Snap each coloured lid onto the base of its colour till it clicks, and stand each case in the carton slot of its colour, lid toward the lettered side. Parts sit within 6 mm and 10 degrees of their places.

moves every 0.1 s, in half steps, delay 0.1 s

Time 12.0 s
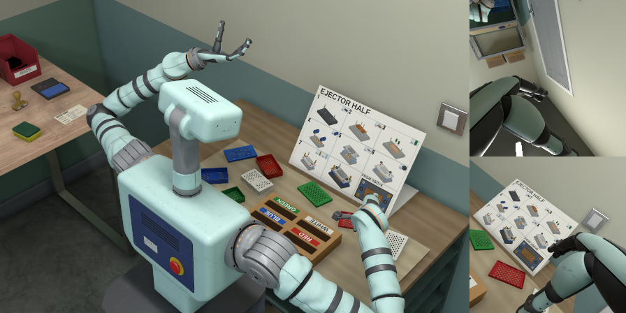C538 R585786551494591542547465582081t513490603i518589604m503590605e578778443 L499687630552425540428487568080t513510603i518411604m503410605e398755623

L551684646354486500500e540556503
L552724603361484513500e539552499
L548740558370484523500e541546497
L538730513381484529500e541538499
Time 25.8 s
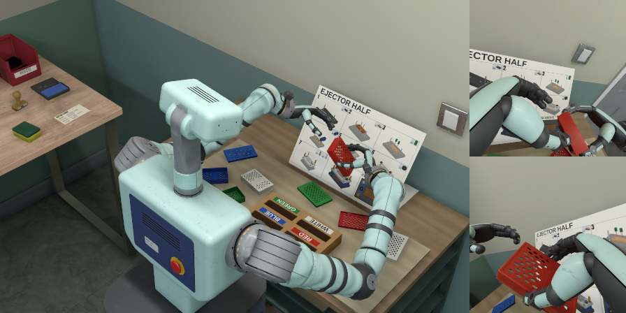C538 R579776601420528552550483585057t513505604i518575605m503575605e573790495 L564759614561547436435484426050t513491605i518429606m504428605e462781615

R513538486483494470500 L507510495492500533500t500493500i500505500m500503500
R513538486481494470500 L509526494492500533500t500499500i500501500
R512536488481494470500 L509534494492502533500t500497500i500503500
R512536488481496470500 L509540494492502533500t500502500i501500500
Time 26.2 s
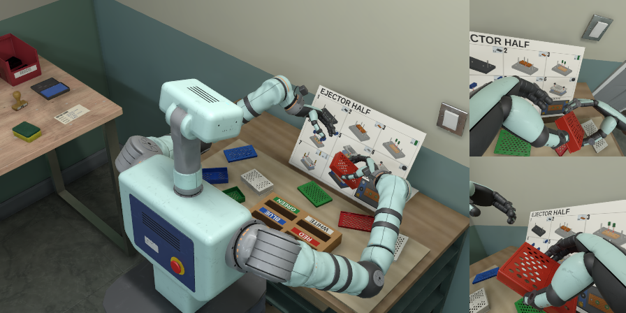C538 R583786598426552544542485589057t513505604i518575605m503575605e577786493 L566764613547556432441463428045t513488605i518431605m504431605e468771618

R510538488481494470500 L507540493492502533500i500501500
R512538488481494470500 L505536495493502529500
R510538490481494470500 L505530495493500525500
R510538490481494470500 L503522496495500517500
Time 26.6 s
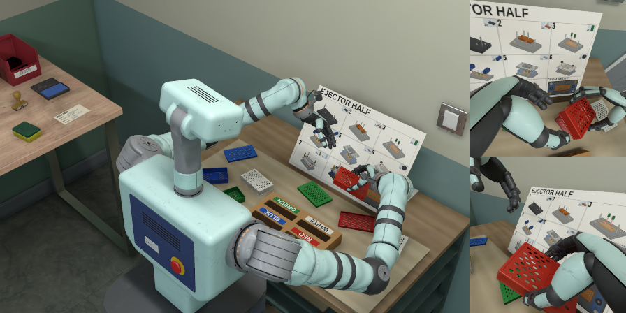C538 R586796595439573532535489593057t513505604i518575605m503575605e579783492 L568773612532561428451445432046t513490605i518432605m504431605e474765617

R510536488481494472500 L500512498498500510500
R508536487481494472500
R508538489483496470500
R508536491485496473500 L496496499500500500500
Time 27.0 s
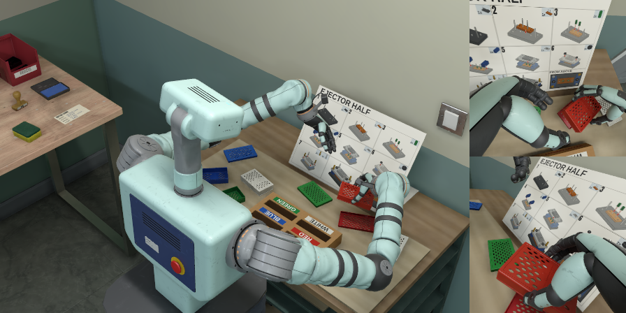C538 R590806592455588518529495596057t513505604i518575605m503575605e581780493 L569776612528562426455441433046t513490605i518432605m504431605e477763616

R506530491486496477500
R503518492489496484500
R503508496494498491500 L498498498
R500502498
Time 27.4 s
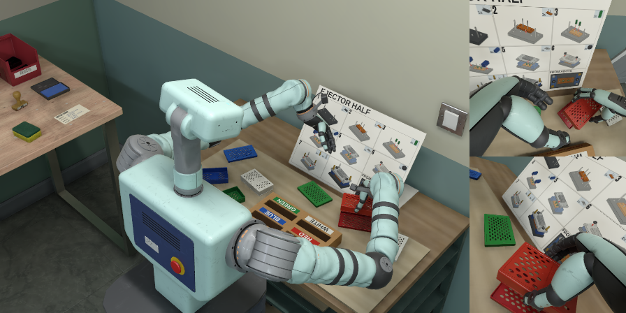C538 R592812591469595508526500597057t513505604i518575605m503575605e581779494 L569776612528562426455441433046t513490605i518432605m504431605e477763616

hold
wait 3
R496498499
hold
hold
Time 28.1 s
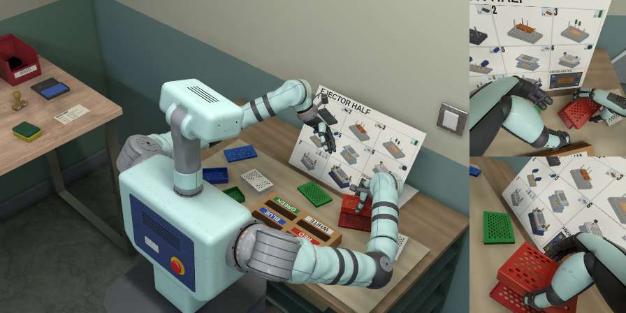C538 R592813591469595508526500596057t513505604i518575605m503575605e581779494 L569776612528562426455441433046t513490605i518432605m504431605e477763616

hold
R496508497500500498500t502531495i499481499m500488499
R496520497500498498500t503539491i499476497m500485498
R496534497i499475497
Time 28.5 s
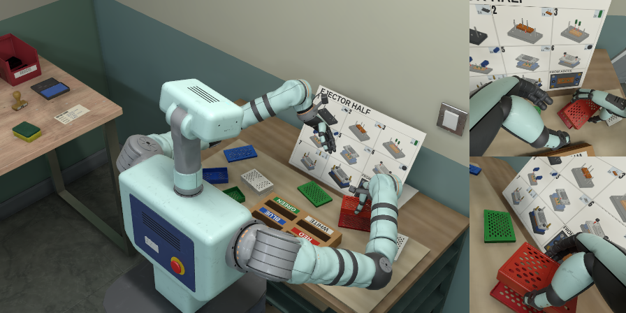C538 R592815591470595508526500597057t513505605i518574606m503575605e581780494 L569776612528562426455441433046t513490605i518432605m504431605e477763616

R496542497t503540490m500484497
R498538498
R498530498
R496520499
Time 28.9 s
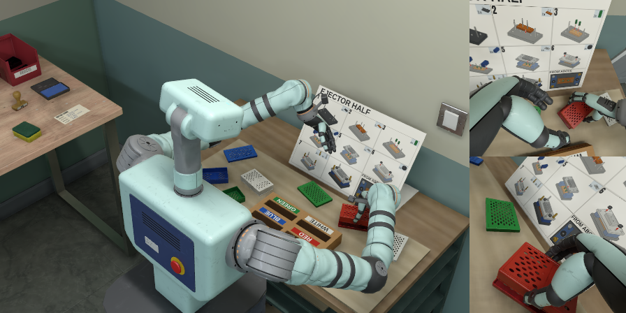C538 R592824590470595508525500597056t513506605i517574605m503574605e578783494 L569776612528562426455441433046t513490605i518432605m504431605e477763616

R498514500
R498508498
R498502498
hold
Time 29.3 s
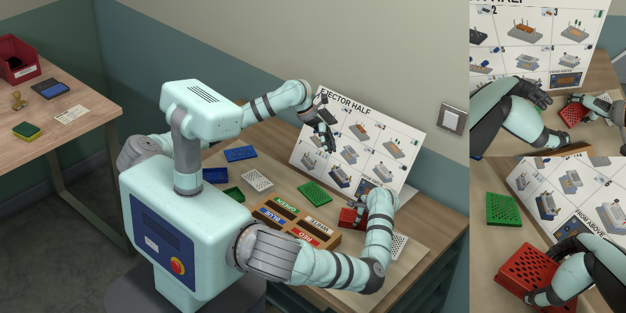C538 R592827590470595508525500597056t513506605i517574605m503574605e577785494 L569776612528562426455441433046t513490605i518432605m504431605e477763616

hold
R498498500
R498506500
R496512497
R496514497
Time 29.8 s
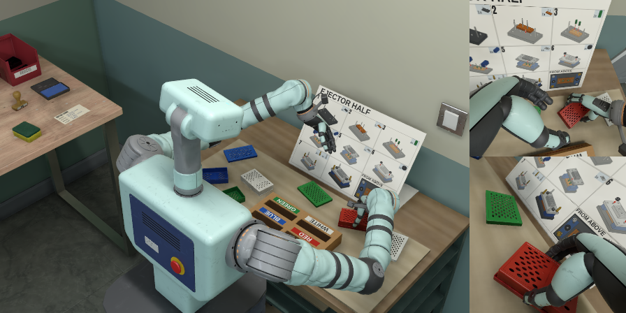C538 R592828590470595508525500597056t513506605i517574605m503574605e577785495 L569776612528562426455441433046t513490605i518432605m504431605e477763616

R496516497
R498516498
R498516500t501539490
R496518499t502540490
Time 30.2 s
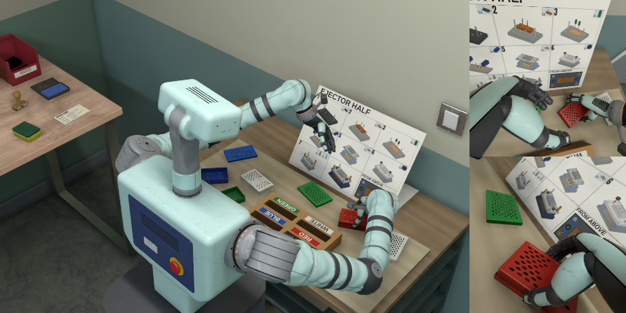C538 R592829590470595509525499597056t514506605i517574605m503574605e576786495 L568776611528562426455441433046t513490605i518432605m504431605e477763616

hold
hold
R496508497t502538491i500477497m501486498
R496496497t501533493i500480498m500488499 L500498502
R496474499498500500500t501530495i500482499m500488499 L499498504
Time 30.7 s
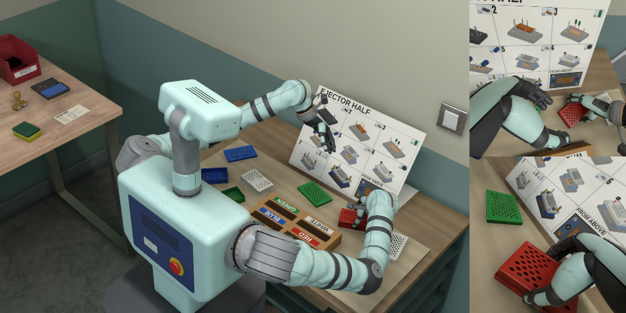C538 R592829590470595508525499597056t514506605i518574605m503574605e576786495 L568776611528562426455441433046t513490605i518432605m504431605e477763616

R494450499500500498500t501527496i500484499m500489499 L500498502
R491434496507500493500t501526496i500485499
R487432496516500491500t500525497m500490499
R482440497523502488500t500524497i499486499
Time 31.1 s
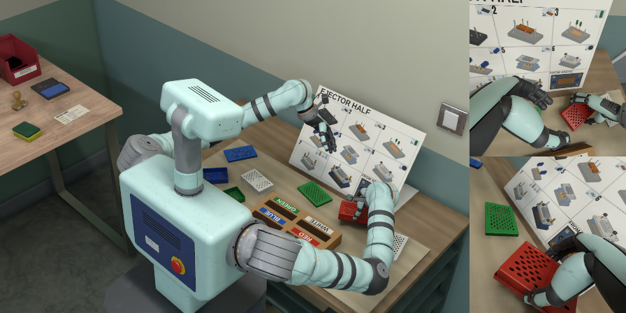C538 R591818591474596512525495597056t514506605i518574605m503575605e579783492 L569776612528562426455441433046t513490605i518432605m504431605e477763616

R478448500527502485500t500523497
R478450500530502481500t501523497i500487499m500491499
R476452500532502481500
R476452500532502481500
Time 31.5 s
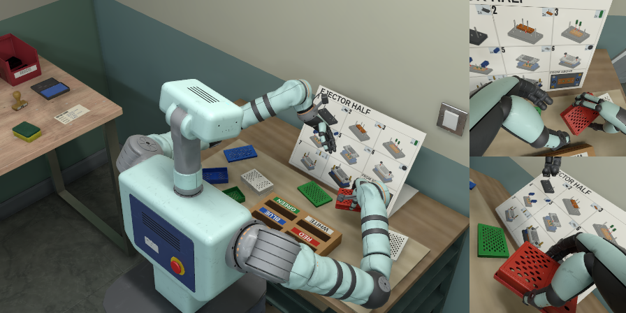C538 R587807591486594532525472593057t513505605i517574605m503575605e579786485 L569776612528562426455441433046t513490605i518432605m504431605e477763616

R476452500532502479500t501522498i500487500
R476454500532502479500
R476456500532502481500
R476454500532504481500
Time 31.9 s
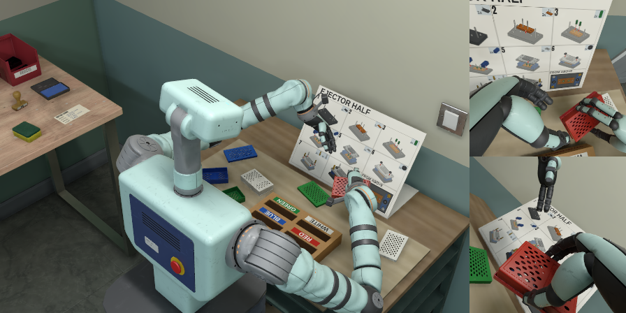C538 R583797592500584554520447582057t514505605i518574605m503574605e574793479 L569776612528562426455441433046t513490605i518432605m504431605e477763616

R475456502532504481500
R478460500530502481500
R482464501525502484500
R486474499518502489500
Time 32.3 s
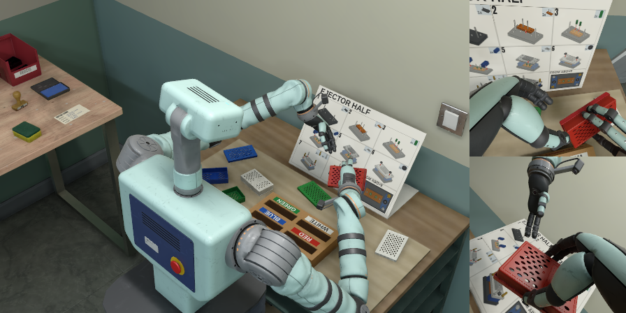C538 R579787592512569572513427567057t514505605i518574605m503574605e566801477 L569776612528562426455441433046t513490605i518432605m504431605e477763616

R490486500511500494500
R494492499505500497500
R498496500
hold
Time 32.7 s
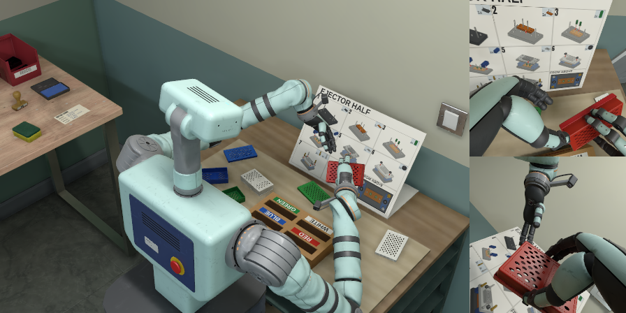C538 R577785593516563576510422562057t514505605i518574605m503574605e563803477 L569776612528562426455441433046t513490605i518432605m504431605e477763616

hold
L498502489500500502500
L498510479499498504500
L502518468e508518487
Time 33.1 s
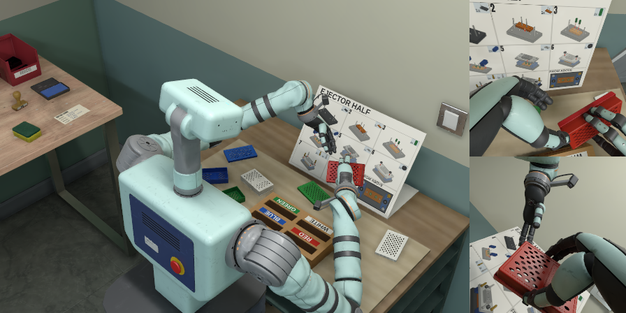C538 R577785593516563576510422562057t514505605i518574605m503574605e563803478 L569777611527562426456440433046t513490605i518432605m504431605e477763616

L505522462500498502500e509522483
Rt502522498i499488500 L506520467
L505518474t500498500i500503500m500503500
L503512484t500492500i500508500m500509500
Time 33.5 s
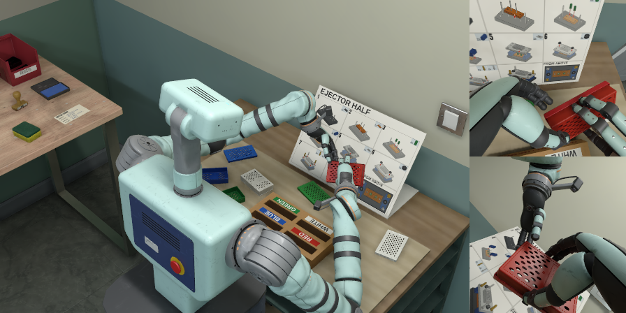C538 R577785593516563576510422562057t514505605i517574605m503574605e563803478 L571782604527562427457439433046t513490605i518432605m504431605e478767613

L502504490t500488500i500512500m500512500
Lt500488500i500512500m500512500
Lt500488500i500511500m500512500
Lt500495500i500506500m500506500
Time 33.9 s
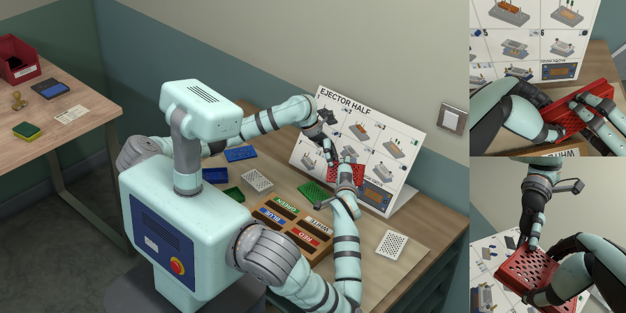C538 R577785593516563576510422562057t515505605i517575605m503574605e563803478 L571784602527562426457439433023t513479605i518444606m504443606e479768612

Lt500499499i500502499m500501499
Lt501493497i500504498m500501498
Lt501486496i500508497m500503498
Lt502480494i499513496m500506498
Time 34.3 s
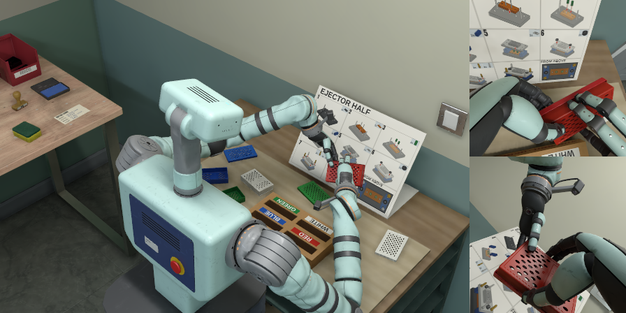C538 R577785593516563576510422562057t515505605i517575605m503574605e563803478 L571784602527562426457439433020t513478604i518445605m504445605e479768612

Rt499513499i500492500m500495499 Lm500506498
Rt500502500i500499500m500499500 Li499514496m500507498
Rt500499500i500501500m500501500
Rt500499500i500501500m500501500
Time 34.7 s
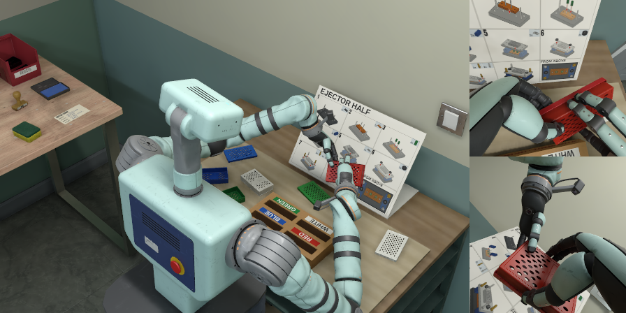C538 R577785593516563576510422562059t515504605i517576605m503575605e563803478 L571784602527562426457439433018t513477604i517446606m503446605e479768612

Rt500498500i500502500m500502500 Lt502481494
Rt500498500i500503500m500503500
Rt499492500i500508500m500507500
Rt498491500m500507500 Lt501481494
Rt498494500i501504500
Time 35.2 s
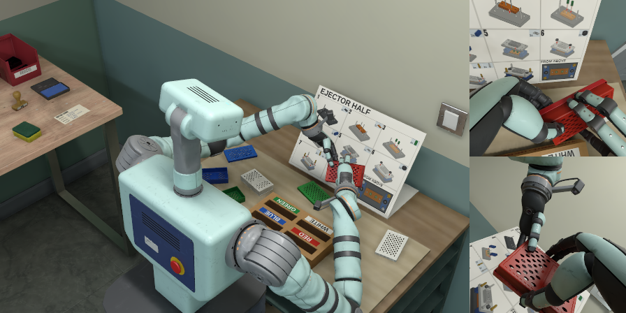C538 R577785593516563576510422562067t515500605i517580606m503579605e563803478 L571784602527562427457439433018t513477604i518446606m503446605e479768612

Rm501503500
R496494497t499497499i501503499m501505500
R496490491
R495484483t499497499 L495498495
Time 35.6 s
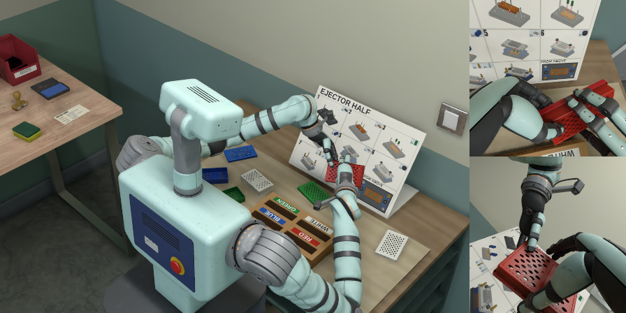C538 R577785593516563576510422562078t513494605i518585605m503585605e563803478 L571784602527562426457439433018t512477604i518446606m503446605e479768612

R493476470 L488500490504502499500
R492472464500504502500 L479502480511504498500t502481494
R496476465499510504500 L466504465517508495500
R503486470497516508500 L454508453524512490500
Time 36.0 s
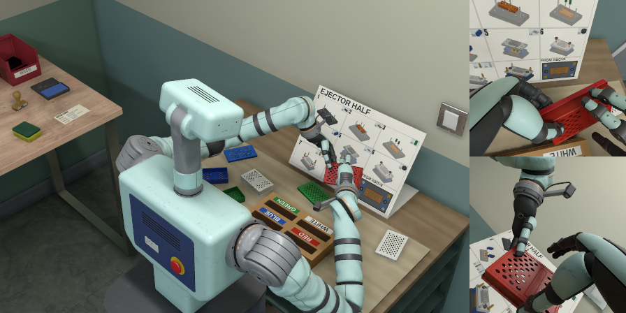C538 R577780587516563576512423562081t513491604i518588604m504588605e563803474 L569784600527565429456442431018t512477604i518446606m503446605e477770613

R512502480494522513500 L443512445528512489500
R518514489493528515500 L438514440530514489500e461538503
R523520494493532515500 L437516435530514489500
R525522495493534517500 L437516434530514489500t497480493i500514495m501503498
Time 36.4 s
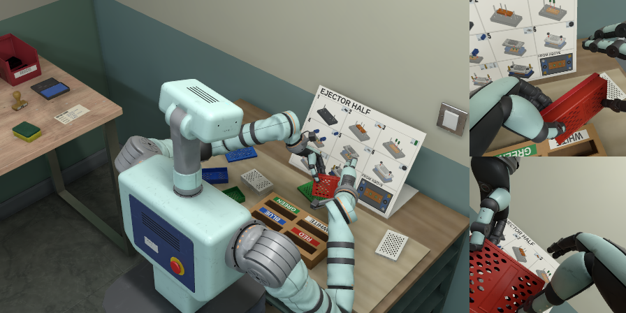C538 R580781582522568570528427562081t513489603i518588604m504588605e556808476 L558788589527577442446462425018t516478605i517446606m503448605e468777615

R525522495493534517500 L439516434532516490500t494481494m500502499
R523524494493532517500e467510535 L440518438532516490500
R523524494493532517500e492500523 L443524443530514491500t501482494m500506498
R525522495493534515500e504494521 L453534449524512492500t504482494
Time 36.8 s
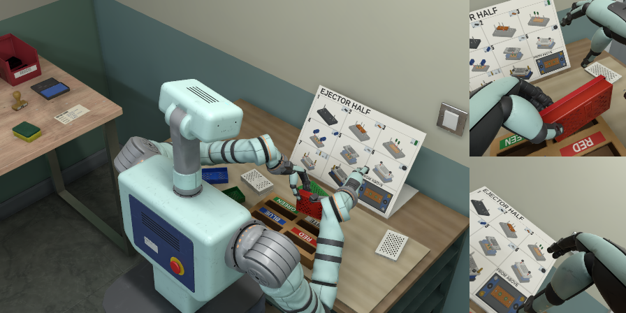C538 R586787581528575560552435556081t513490603i518588604m504588605e546813483 L545792575529587459436486425018t510477604i518446606m503445605e462783614

R525522495493534515500e508492522 L464542463517508495500
R525522495493532517500e512490523 L478542478511506498500
R525522495491532517500e516486525 L490534488
R525520495491532517500e518484526 L496524497
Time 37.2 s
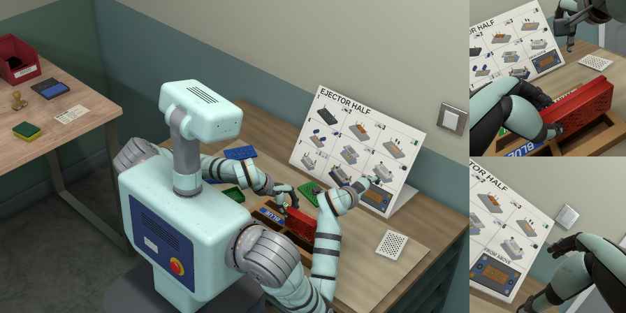C538 R592793579532582548573446543081t513491603i518588604m504588605e547811488 L537801568531590470431500428018t511477604i518446606m504446605e457790611

R525522495493532517500e518484526 L498510500500500500500t504481494
R525522495493532517500e517484528
R526520493493534517500e519482530
R526520493493534517500e519480530
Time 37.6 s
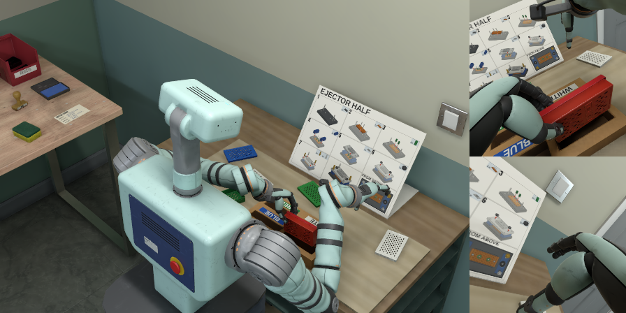C538 R598799578531588535587459526081t513491603i518588604m504588605e551808493 L537805567531591471430500428018t512477604i518446606m504446605e455791611

R528522493493532517500e519478530
R527522495493532517500e517476532
R525522495493532517500e519474532
R526520493493532517500e519472532 Lt504481494
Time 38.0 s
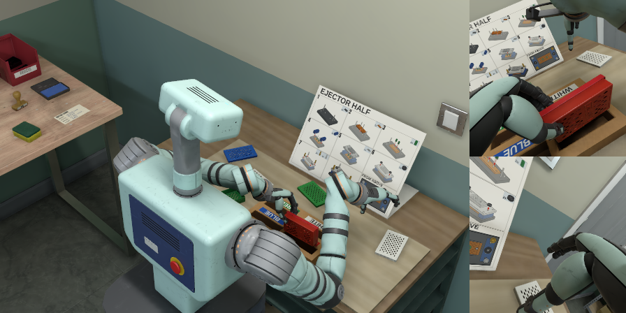C538 R604804576526594523596472504081t513491603i518588604m504588605e555803500 L537805567531591471430500428018t512477604i518446606m504446605e455791611

R528520493493532517500e518470534
R528520493493532517500e509472538
R528522493493532517500
R528522493493532517500
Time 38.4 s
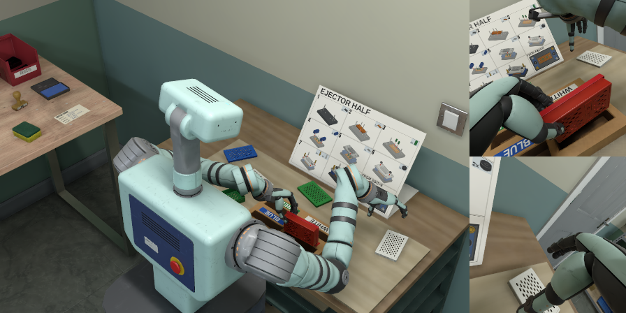C538 R610810575518598512597485481081t513491603i518588604m504588605e558797507 L537805567531591471430500428018t513477604i518446606m504446605e455791611

R528522493493532517500
R526520493493530515500 Lm500505498
R523518494494526513500
R520514493494522511500
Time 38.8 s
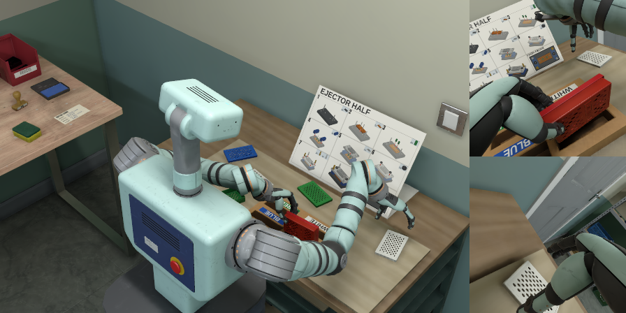C538 R616816573506600504591496459081t513491603i518588604m504588605e558791516 L537805567531591471430500428018t513477604i518446606m504446605e455791611

R511508496497514508500
R505502497499508504500
hold
hold
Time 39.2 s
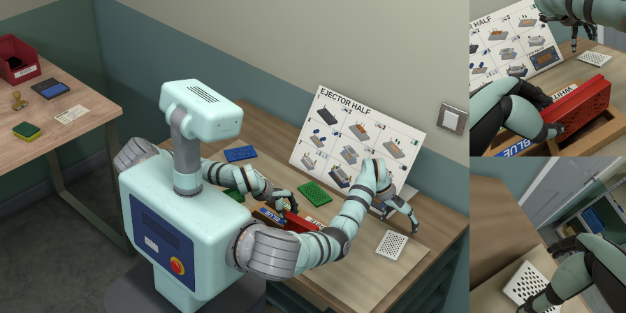C538 R620819572500600500585500448081t513491603i518588604m504588605e559784521 L537805567531591471430500428018t513477604i518446606m503446605e455791611

R499508496 L498504500500504502500
R501520496 L500510500500510502500
R501532496 L500514500500510502500
R499542496498502500500 L500518502500510502500
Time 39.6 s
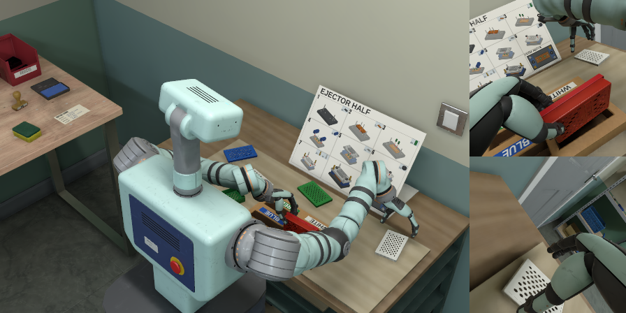C538 R620821572500600500585500448081t513491603i518588604m504588605e560785521 L537806567529591469428499431018t513477604i518446606m503446605e454791612

R499538496 L498520500i499514495
R498526498t500507501i500495501m500497500 L498522498
R498516498t500512501i500488501m500491500 L498526498
R498508498t500515501i500485501m500488500 L498530498
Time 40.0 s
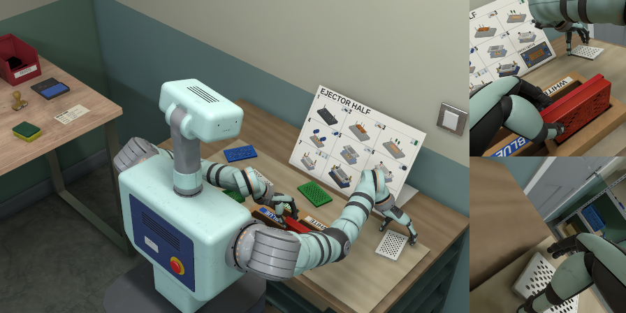C538 R620830572500600499585499447081t513492604i518587605m504588605e560785521 L537811568526591468425499434018t513477604i518446606m503446605e452791612

Rt500512500i500488500m500488500 L498526500
Rt500501500i500501500m499500500 L498518500
Rt500507501i499496501m500501501
Rt501516501i499491501m500499501
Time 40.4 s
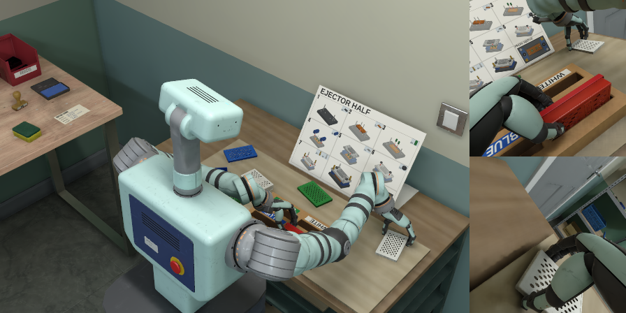C538 R620831572500600499585499447064t513501604i518577605m504577605e560785521 L537817568526591468425498434018t513477604i518446606m503446605e449794610

Rt501520500i499487500m500496500
Ri500487500m500495500
Rt501518499i500486500m500494499
Ri500486500 L498498498
Lt502485496i499511496m500504499
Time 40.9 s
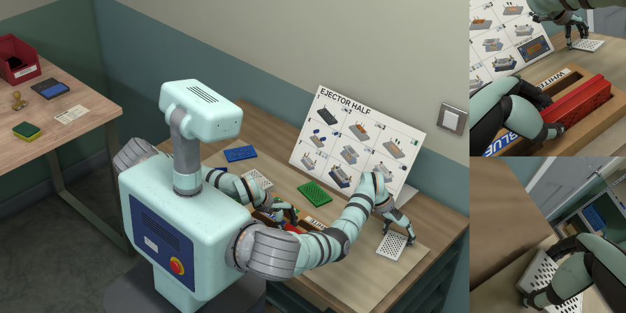C538 R620831572500600499585499447062t513503605i518577606m503578605e560785521 L537817568526591468425499434018t513477604i518446606m503446605e449794610

R498490498t501519499 L498500498t501495499i499504499m500501500
R498482498 L500504498t500501500i500499500m500499500
R496466497502500500500 Lt500501500i500499500m500499500
R496452497504498501500e505502493 L498498500t500501500i501498500m500498500
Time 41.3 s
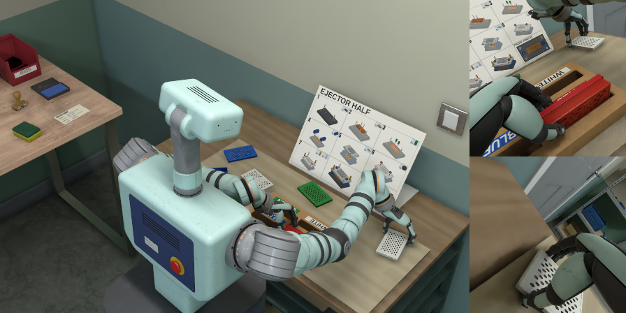C538 R620829572500600500585500447062t513503605i518577606m503578605e560785520 L537818568526591468425498434021t513479605i518445606m503445605e449794610

R497444495510496502500 Lt500502500i500498500m500497500
R495442493516496503500 Lt500505500i500493500m500494500
R492446490522494504500 Lt500509500i500491500m500491500
R492450490527492507500 L498496498t500506500m500492500
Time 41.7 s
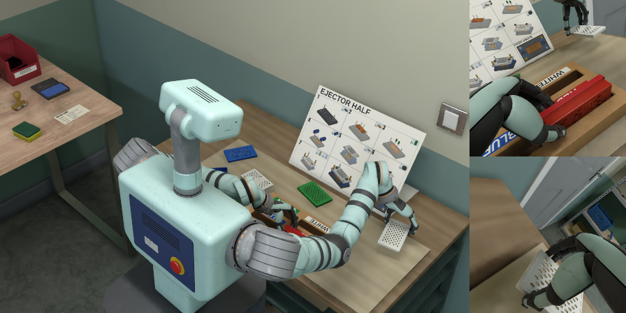C538 R619817571498600509586506450062t513503605i518577606m503578605e560788518 L537818568526591468425498434029t512482605i518440606m503441605e449794610

R492454488531490508500 L498492498
R492454488533490508500 L498482498
R492454490533490508500e505516474 L500468498i499500500
R492456490533490508500e514512468 L504456501498500502500
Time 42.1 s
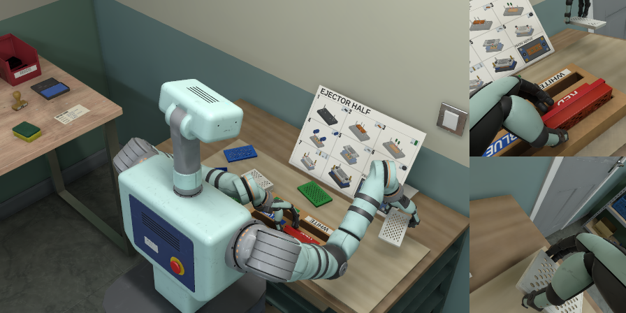C538 R617807570491594533589523460062t513503605i518577606m503578605e558793513 L537816568526591468425499434039t512487605i518434606m503434605e449794610

R492456488533490508500e516510466 L512448502492500499500
R492456490533490508500e516508466 L524444504487498496500t500502500i500498500m500498500
R492458490533490508500e516506466 L539448507479496494500t500507500i500492500m500493500
R492456490535490508500e516506466 L553452510473496493500t500513500i500487500m500487500
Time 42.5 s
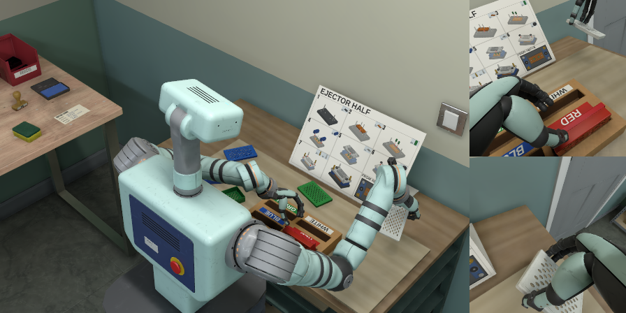C538 R616798569482582554590536474062t513503605i518577606m503578605e561796506 L541805568528588461425495434041t512488605i518434606m503433605e454790612

R492456490535490508500e511506474 L559456513469496490500t500517500i500484500m500483500
R491456492533488508500 L561456513467496490500t501517499i500484499m500483500
R491456492533488508500 L563456514465496490500
R491456492533490508500 L563456514466494488500
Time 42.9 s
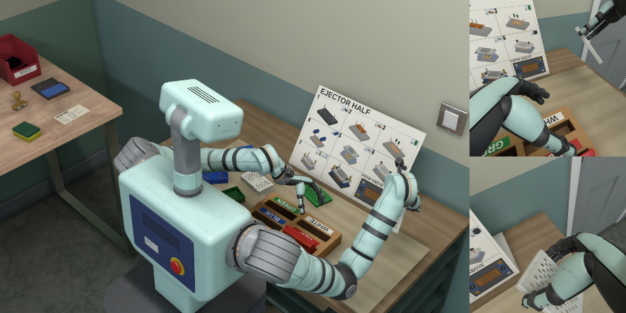C538 R614788568473564571589546493062t513503605i518577606m503578605e562798500 L555795571534574442427483434079t513506604i518414605m503415606e460787613

R491458492533490508500 L561456513468494488500
R491458492533490508500 L561458511467494490500
R491458492535490508500 L561458511467494490500
R491458492535490508500 L563458512468494488500
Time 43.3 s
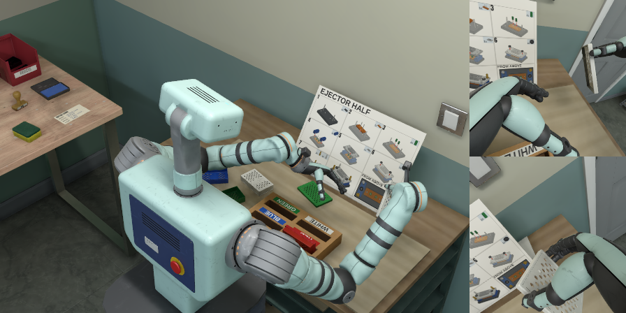C538 R612778567463543583585551512062t513503605i518577606m503578605e562799498 L569785573542554427427472437080t513509604i518414605m503412605e467785610

R489456492535490508500e500504488 L563458512468494488500
R489456494533490508500e506504479 L561458511467494490500
R489458494533490506500 L561460511467494490500
R491460494533490508500 L561460511467496490500e542474483
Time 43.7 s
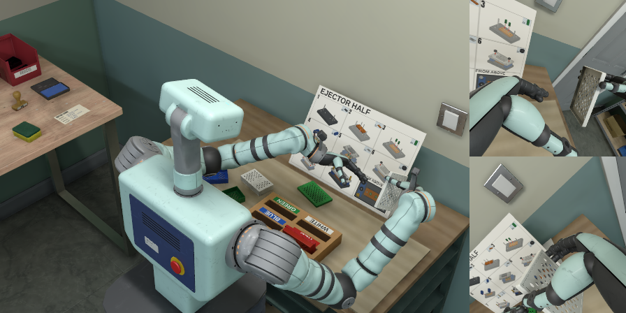C538 R610769565455518587581550531062t513503605i518577606m503578605e562800495 L584776576548531418427462443080t513509604i518414605m503412605e476782606

R491462494531490508500 L555462510469496490500e535462496
R492466497528492505500e498502498 L545468508475494491500e529460499
R492474499520494504500e502500488 L531476506483494493500e521474496
R492484499512496502500e504500489 L516486503491498496500
